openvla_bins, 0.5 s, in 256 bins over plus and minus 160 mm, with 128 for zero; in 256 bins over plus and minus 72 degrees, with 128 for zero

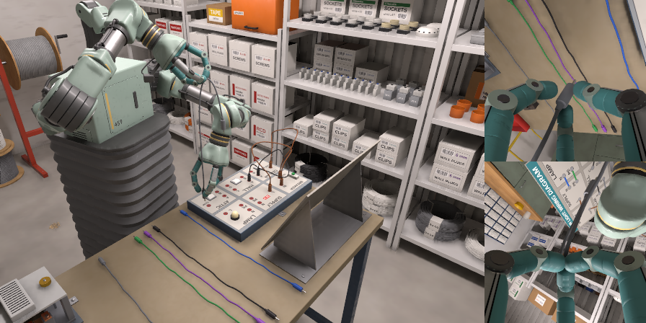R -97 -215 955, 77 58 27, 2 -44 90, 0, tips 0 -9 134, 6 4 134, -6 4 134. L -115 88 1116, -29 94 18, 61 4 79, 20, tips 0 18 146, 15 -9 146, -16 -9 147. Base. Camera 841, -1 -86 -50

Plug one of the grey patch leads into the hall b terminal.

128 128 128 128 128 128 0 128 128 128 128 128 128 128 128 128 126 130 125 128 128 128 17 128 124 128 125 130 129 133 131 128 128 128 128
